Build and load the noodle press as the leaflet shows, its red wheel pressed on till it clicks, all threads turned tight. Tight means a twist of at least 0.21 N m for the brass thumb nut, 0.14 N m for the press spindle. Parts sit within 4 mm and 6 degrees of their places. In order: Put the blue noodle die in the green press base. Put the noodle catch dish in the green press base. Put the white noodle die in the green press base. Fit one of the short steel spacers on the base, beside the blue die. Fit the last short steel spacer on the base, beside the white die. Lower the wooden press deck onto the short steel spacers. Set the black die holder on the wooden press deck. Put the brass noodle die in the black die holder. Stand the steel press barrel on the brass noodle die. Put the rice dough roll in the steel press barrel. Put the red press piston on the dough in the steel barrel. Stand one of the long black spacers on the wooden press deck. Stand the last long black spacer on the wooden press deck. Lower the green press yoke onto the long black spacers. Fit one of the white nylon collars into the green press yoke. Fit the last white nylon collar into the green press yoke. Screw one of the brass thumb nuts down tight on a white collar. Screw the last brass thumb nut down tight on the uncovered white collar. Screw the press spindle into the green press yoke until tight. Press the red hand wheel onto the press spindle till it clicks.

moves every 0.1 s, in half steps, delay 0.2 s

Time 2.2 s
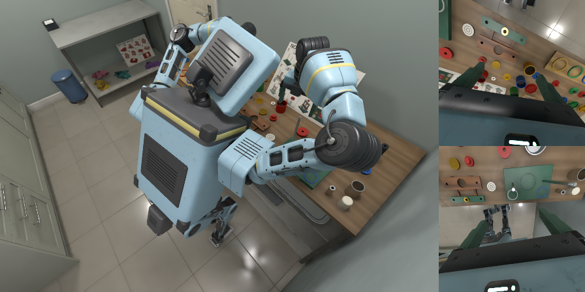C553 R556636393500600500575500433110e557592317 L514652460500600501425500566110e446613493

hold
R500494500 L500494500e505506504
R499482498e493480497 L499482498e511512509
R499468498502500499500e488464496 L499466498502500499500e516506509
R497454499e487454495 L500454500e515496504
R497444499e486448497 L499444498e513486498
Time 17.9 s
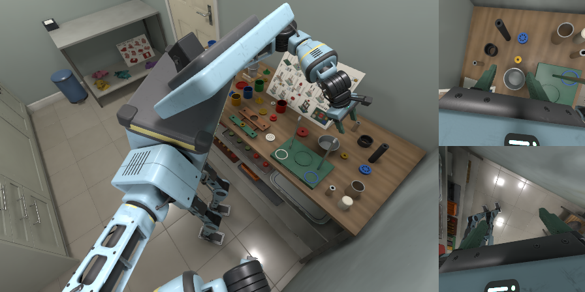C553 R500660255500600500474500403110e425606237 L615664393550586486428532439063e554607469

R473602485e497484507 L568560443473486497500
R473602492 L564560438472484495500
R473604499 L561562441472484495500
R475604510 L559562445474484494500e511554439
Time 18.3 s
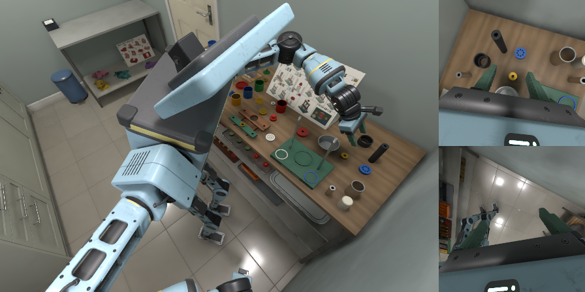C553 R495680251500600500474500403110e422601240 L629676383552582476434520427063e559617460

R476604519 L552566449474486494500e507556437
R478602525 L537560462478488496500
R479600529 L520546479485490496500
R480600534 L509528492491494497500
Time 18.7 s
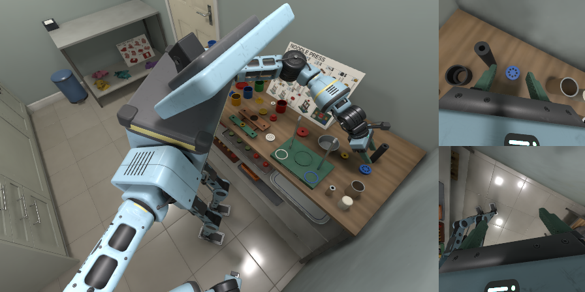C553 R489703253500600500474500403110e425607237 L642691371558574466444506418063e562630446

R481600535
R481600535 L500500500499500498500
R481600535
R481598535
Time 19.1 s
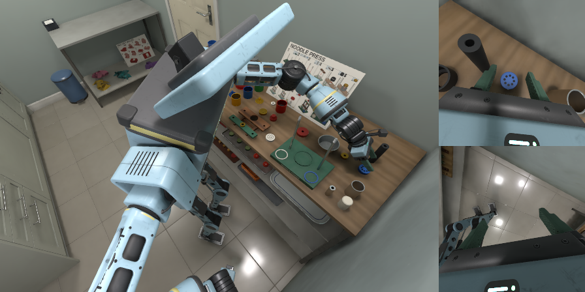C553 R484726260500600500475500403110e430623234 L644697368560571463448500415063e561635442

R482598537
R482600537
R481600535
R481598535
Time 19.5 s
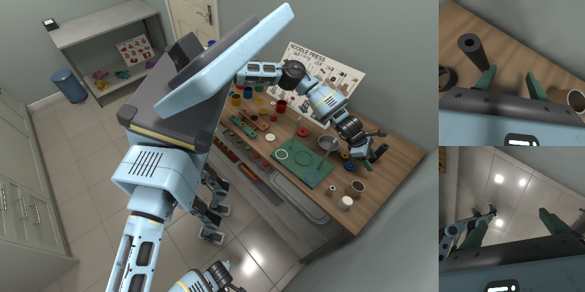C553 R480748268500600500475500403110e432642236 L644697368561570463448501415063e561636442

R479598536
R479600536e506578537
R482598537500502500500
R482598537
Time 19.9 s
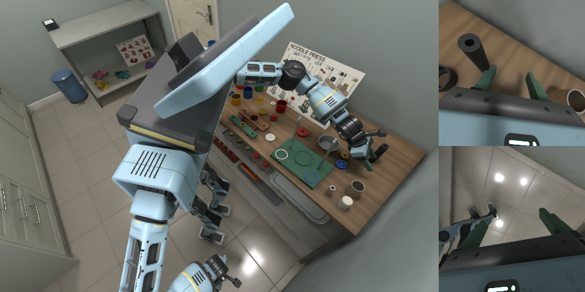C553 R476770276500600500475500403110e432661242 L644697368561570463448501415063e561635443

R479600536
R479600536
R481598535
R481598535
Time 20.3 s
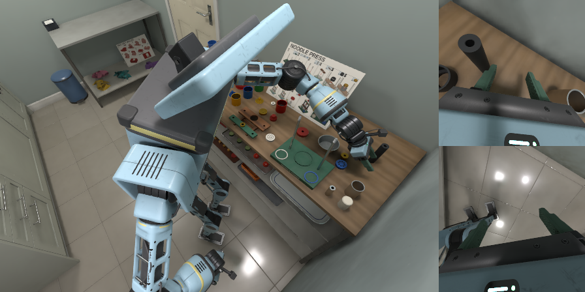C553 R472793285500600500474500403110e434678253 L644697368561570463448501415063e562636443

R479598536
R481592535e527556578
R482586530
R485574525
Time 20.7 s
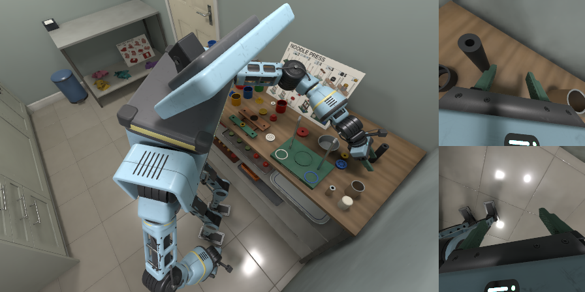C553 R468815293500600501474501403110e436693269 L644697368561570463448501415063e562636443

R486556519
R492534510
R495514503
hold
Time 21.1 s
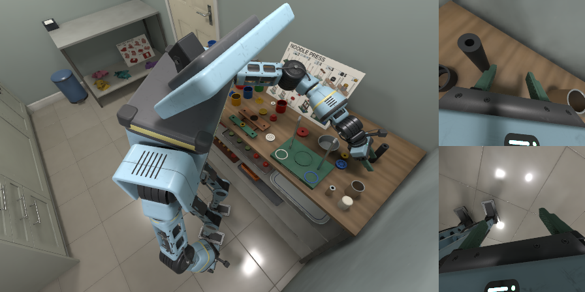C553 R465831299501600501475501403110e444703287 L644697368561571463448501415063e562636443

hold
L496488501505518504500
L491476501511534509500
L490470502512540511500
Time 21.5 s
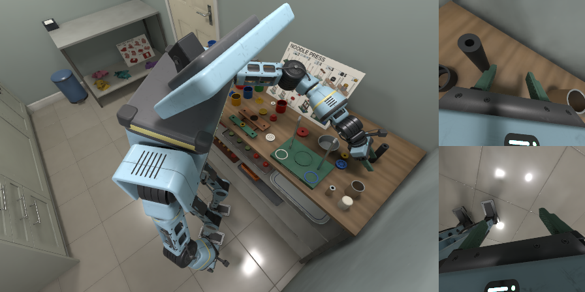C553 R464833300501600500475500403110e445704290 L644697368561570463448501415063e562636443

L477476502514550513500
L466478504516558513500
L452484509521564512500
L435494516526574509500
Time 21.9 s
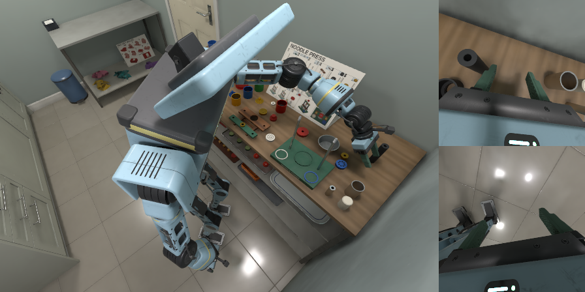C553 R464833300500600500475500403110e445704289 L641692368542579455424503435063e562633444

L427506521530580508500
L429520525532584507500
L443532520529580504500
L464540518527570501500
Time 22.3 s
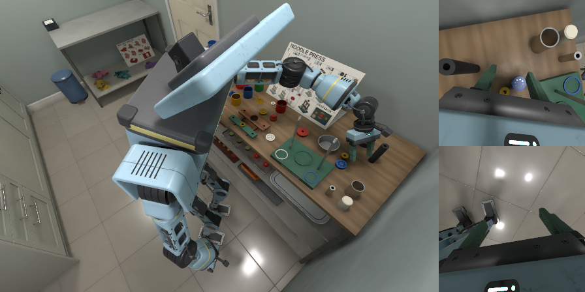C553 R464833300500600500475500403110e445704289 L628691372511590457401504483063e562632443

L482536510520550501500
L493520505510524500500
hold
hold
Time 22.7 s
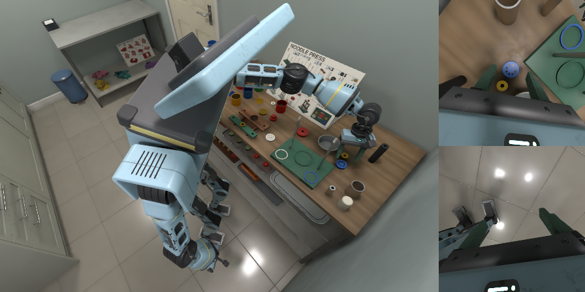C553 R464833300500600500475500403110e445704289 L620698375491596475406501534063e562634433

hold
L502518499
L502534499499500498500
L501542497
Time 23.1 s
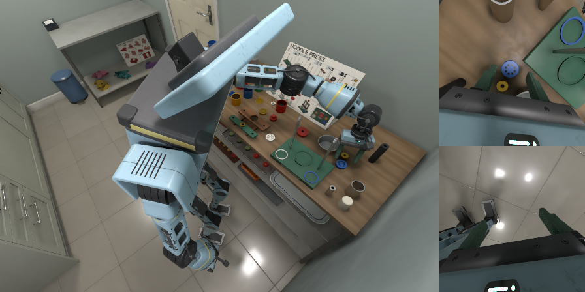C553 R464833300500600500475500403110e445704289 L619699376491597476407500537063e562634432

L502538499501500497500
L500534500
L499528498
L499518498
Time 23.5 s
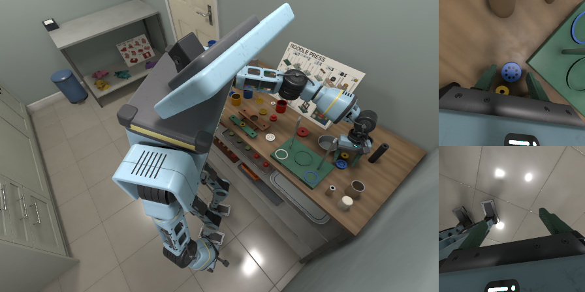C553 R464833300500600500475500403110e445704289 L620707375492597476407502537063e561639430

hold
L501500502
hold
L500500500500500500497
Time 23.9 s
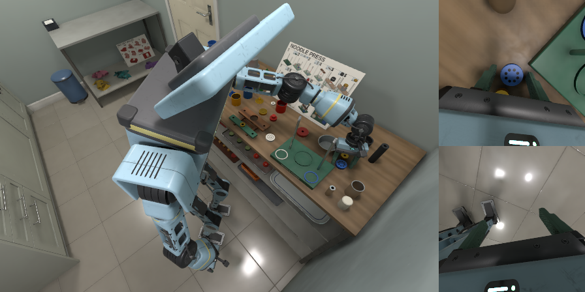C553 R464833300500600500475500403110e445704289 L620711375493597476407502537063e560641429

hold
L500500500500500500497
hold
L500500500500500500497
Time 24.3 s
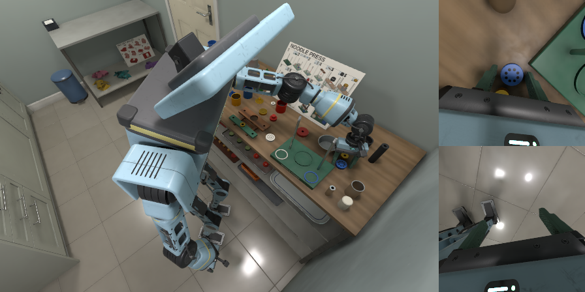C553 R464833299500600500475500403110e445704289 L620711375493597476407502537060e560641429

hold
L500500500500500500497
hold
L500500500500500500497
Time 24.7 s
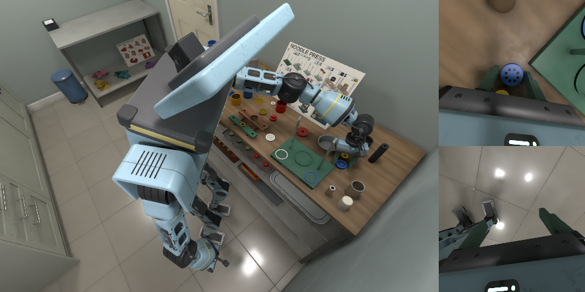C553 R464833300500600500475500403110e445704289 L620711375493597476407502537054e560641429

hold
L500500500500500500497
hold
L500500500500500500497
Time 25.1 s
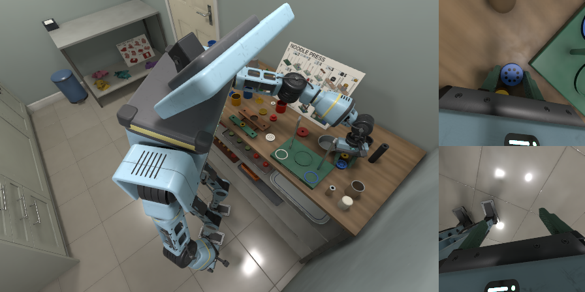C553 R464833300500600500475500403110e445704289 L620711375493597476407502537048e560641429

hold
L500494500500500500497
L500474500500500500497
L500450500500500500497
L500432500
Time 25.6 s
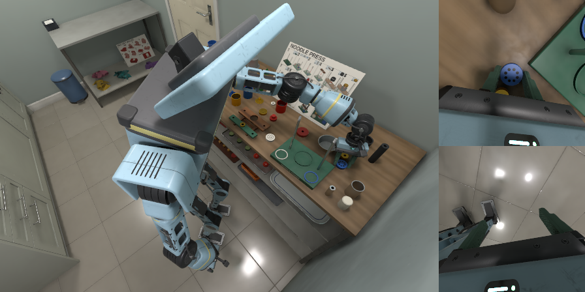C553 R464833300500600500475500403110e445704289 L620710375492597476407502537046e560641429

L500428500
L500438500
L500454500
L500474500
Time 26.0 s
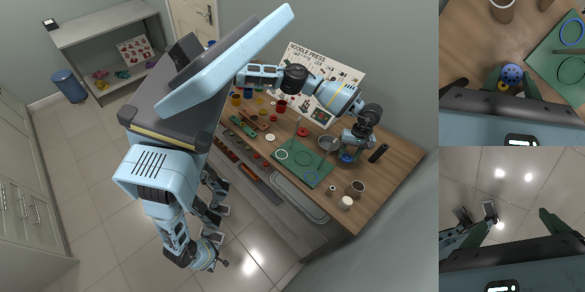C553 R464833299501600500475500403110e445704289 L620695375493597476407502537046e562634433

hold
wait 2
B499500500
B495504503
B487511508
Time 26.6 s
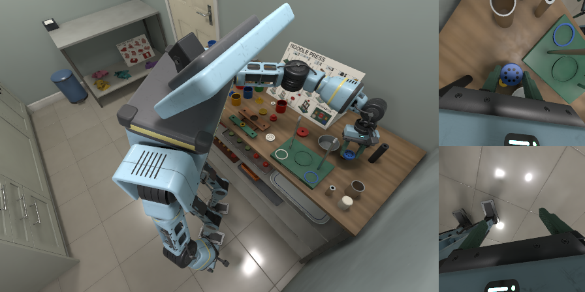C553 R464833300500600500475500403110e445704289 L620691375493597476407502537046e562630434

B478519513
B470525518
B465529521
R500500500 B463530522
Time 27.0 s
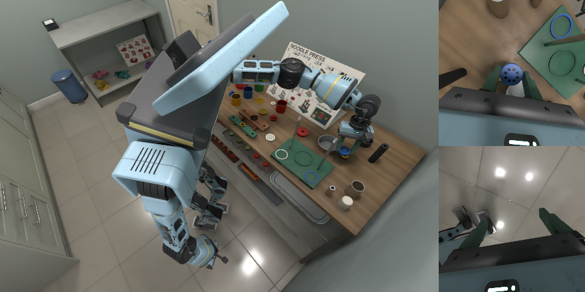C553 R462833305500600500477500403110e443704295 L616691384493597476406501535046e557630442

B465529521
B469526519
B474522515
B482515511
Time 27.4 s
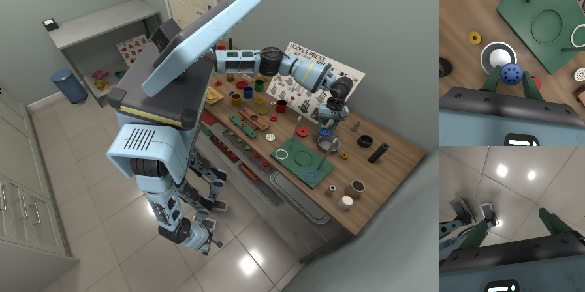C553 R454833322500600500483500401110e436704311 L603691411495597476404502528046e540630465

B492507505
hold
L504504495501500502500
L502502499
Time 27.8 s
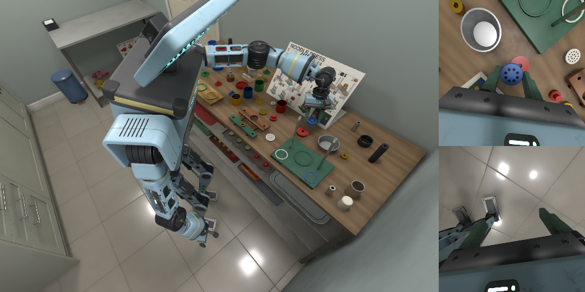C553 R450833332501600500487500401110e432704319 L595690426496597475403502525046e531630477

hold
hold
hold
hold
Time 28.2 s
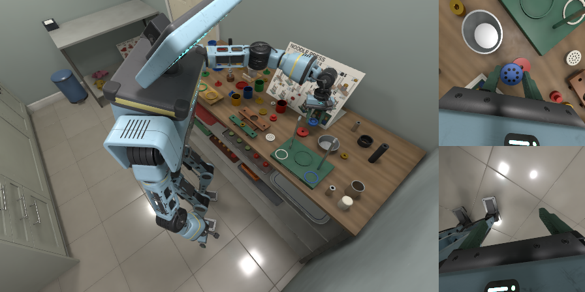C553 R450833331500600500487500401110e433704319 L596691425495597475403501525046e531630476

L489478498500490500500
L474456494500478500500
L453460489500472500500
L433480483500470500500
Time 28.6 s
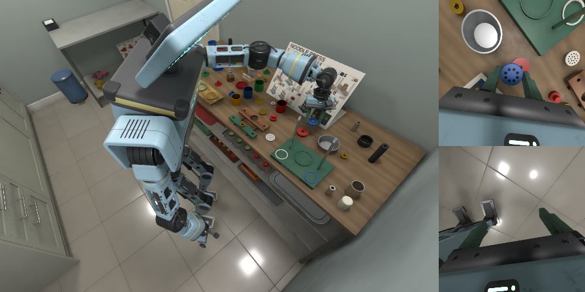C553 R450833331500600500487500401110e433704319 L595689425496597475402501522046e531629479

L419492481500468500500
L409500478500468500500
L402508475498468501500
L403512472498468501500
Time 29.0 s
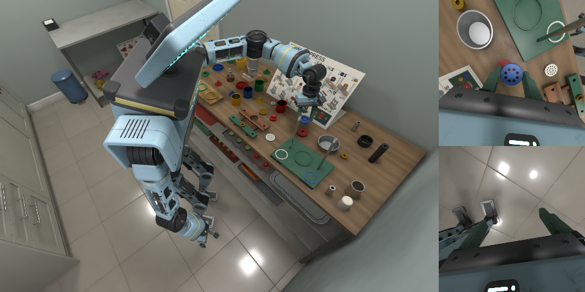C553 R450833331500600500487500401110e433704319 L581683422502597475400502499046e529624493

L407514467500468500500
L409514461501468502500e501488494
L415514452499466503500e509490474
L423516441498464501500
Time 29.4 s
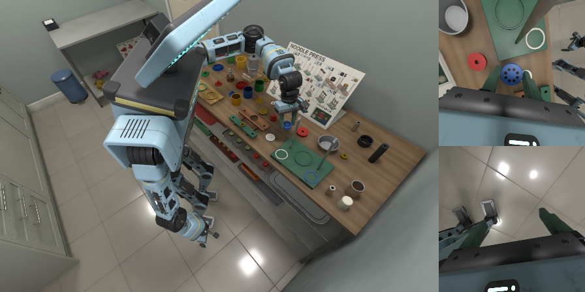C553 R450833331500600500487500401110e433704319 L560686416509597476403503475046e526622500

L435520431500466500500
L450516420500466500500
L475526418500462500500
L507534422500454500500
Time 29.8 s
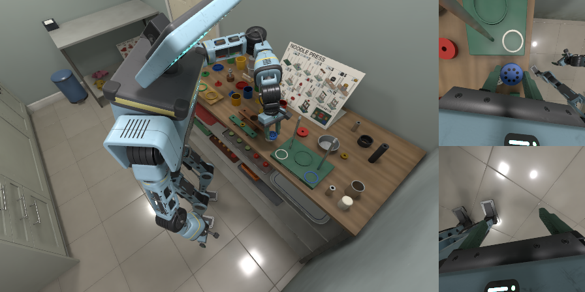C553 R450833331500600500487500401110e433704319 L543689403514596478413502451046e529622491

L540538448500452500500e504522429
L567536488498458501500e502520467
L571530514498468501500e501516494
L552522520500478500500e499514503
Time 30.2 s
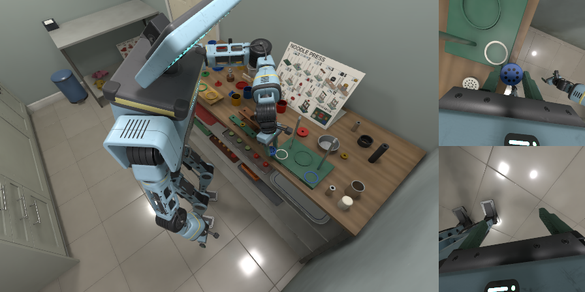C553 R450833331500600500487500401110e433704319 L543696387520597484433502426046e532626471

L532508512501488497500
L513504505
hold
hold
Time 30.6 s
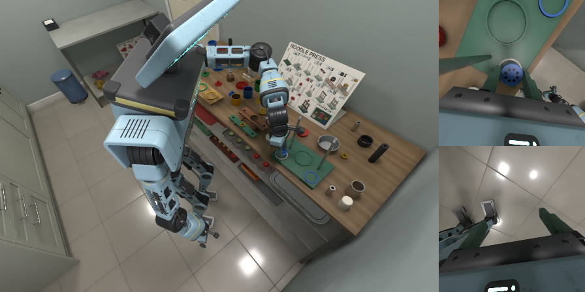C553 R450833331501600500487500401110e433704319 L555701390523597488448502415046e532629471

L498508501498500501500
L498518501
L499520503
L500516500
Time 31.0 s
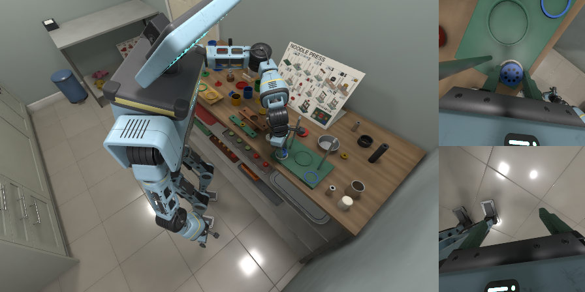C553 R450833331500600500487500401110e433704319 L556703390523597487448501415046e532630471

hold
L500502500
hold
hold
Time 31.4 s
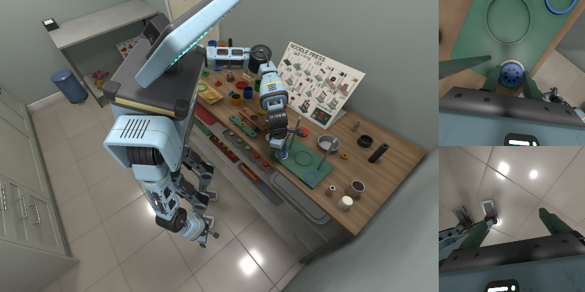C553 R450833331500600500487500401110e433704319 L556705390523597487448501415046e532632471

L500474500
L498446501
L490428507
L479424515
L468422524
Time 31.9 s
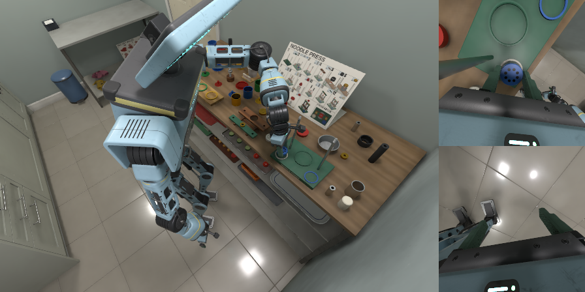C553 R450833331500600500487500401110e433704319 L555698391523596487448501415046e532629472

L462430529e495452538
L465446527
L475462520
L487482509
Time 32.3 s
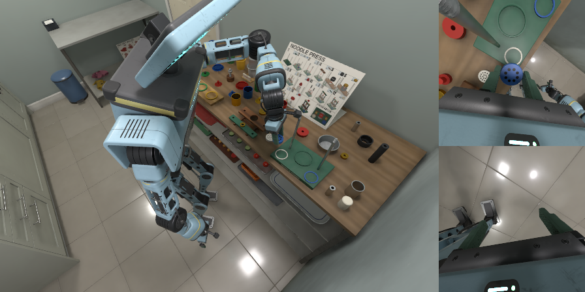C553 R450833331501600500487500401110e433704319 L548682396523596487448501415046e531619479

L497494502
L500500500
hold
B501499499
B506495492
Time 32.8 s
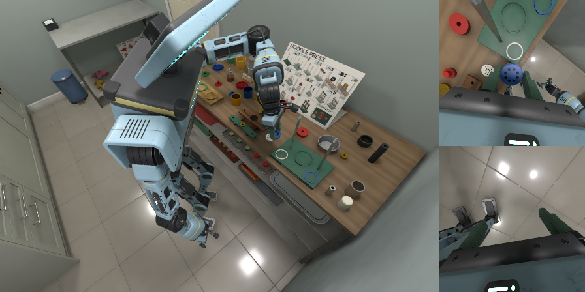C553 R450833331500600500487500401110e433704319 L545678398523597487448501415046e531616482

B514487479
B521479467
B524476463
B521478468
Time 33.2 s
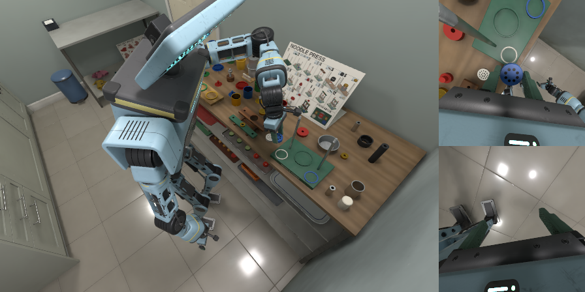C553 R450833326501600500482500402110e432704316 L548678390522596486444501417046e535616476

B513486479
hold
hold
hold
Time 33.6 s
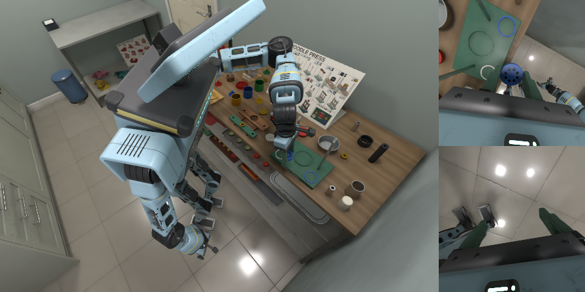C553 R450833315500600500474501403110e431704306 L553678369521597485437501422046e548616455

hold
hold
hold
hold
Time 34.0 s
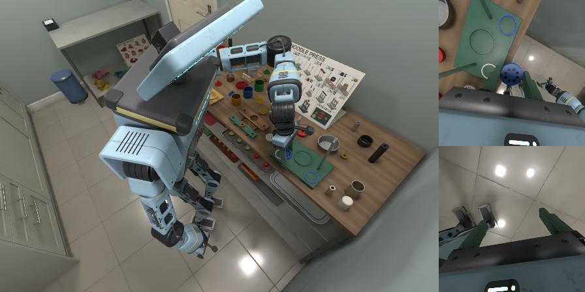C553 R450833316500600500474500403110e431704306 L552678371521597484438501422046e548616456

L511512480500476500500
L524528454500450500500
L534540440500430500500
L541542440500416500500
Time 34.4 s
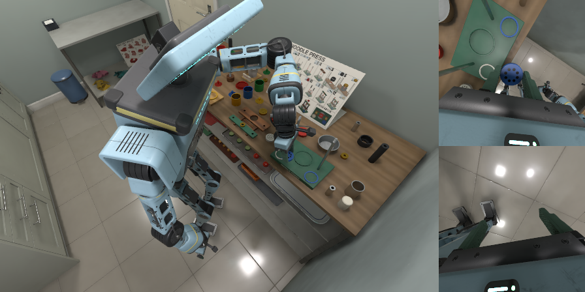C553 R450833316500600500474500403110e431704306 L554680368523597487448501415046e548616453

L545544449500412500500
L549542461500412500500
L550540477501412497500
L553540492501410497500
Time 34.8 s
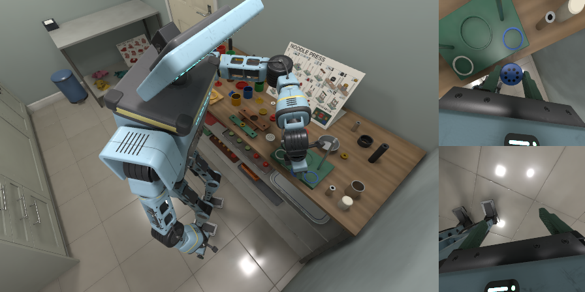C553 R450833316500600500474500403110e431704306 L563690356525597503508501400046e546623433

L558538513499414498500
L557532529500422500500
L547524533500438500500
L533516526499458498500
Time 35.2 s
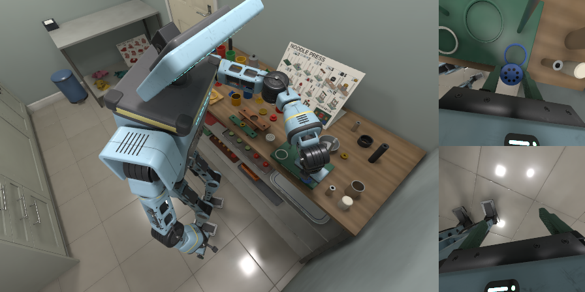C553 R450833316500600500474500403110e431704306 L576698356519597518568500427046e540631419

L517506515499480498500
L503502505500494500500
L500500500
hold
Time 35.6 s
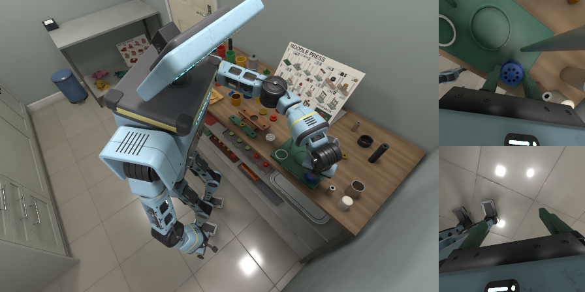C553 R450833316500600500474500403110e431704306 L582701360513597521585500447046e538634416

hold
L500510500
L502520499
L502522499
